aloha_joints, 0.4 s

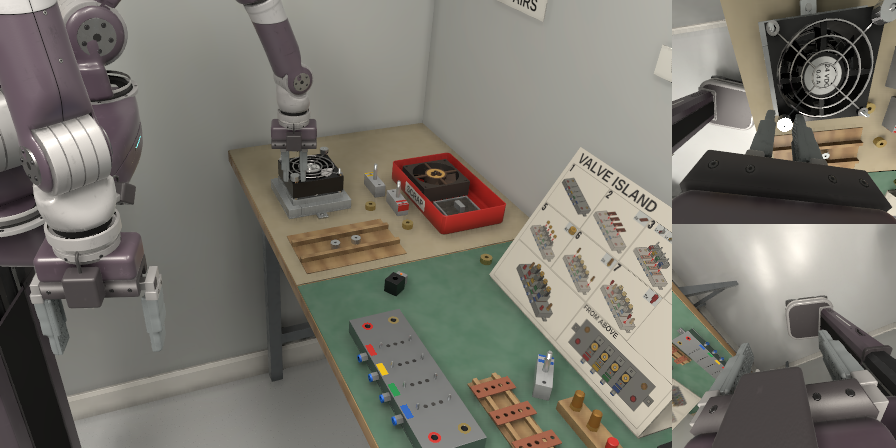R joints 45 11 5 147 1 16 41, 218 -344 299, 0 0 -100, -100 -6 0, 94. L joints 32 34 59 65 0 22 -120, 382 391 100, 0 0 -100, 100 4 0, 26. Torso joints 911. Base. Camera 452 -876 799, 2 84 -55, 100 0 2
[0.561, 0.597, 1.033, 1.126, 0.000, 0.386, -2.087, 0.28, 0.782, 0.194, 0.096, 2.564, 0.009, 0.284, 0.716, 1.00, 0.911, 0.000, 0.000, 0.000]

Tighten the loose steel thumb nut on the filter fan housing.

[0.563, 0.599, 1.025, 1.139, 0.007, 0.373, -1.134, 0.28, 0.782, 0.194, 0.096, 2.564, 0.009, 0.284, 0.717, 1.00, 0.911, 0.000, 0.000, 0.000]
